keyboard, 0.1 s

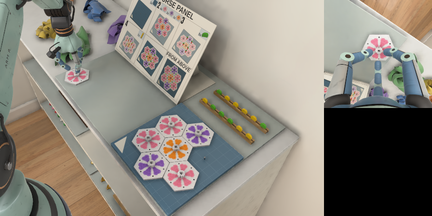R -334 712 882, 0 100 0, -59 0 81, 30, tips 0 -22 146, 20 12 146, -20 12 147. Base. Camera 776, 0 73 68, 100 1 0

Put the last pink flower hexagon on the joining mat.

> a1 f2 w1
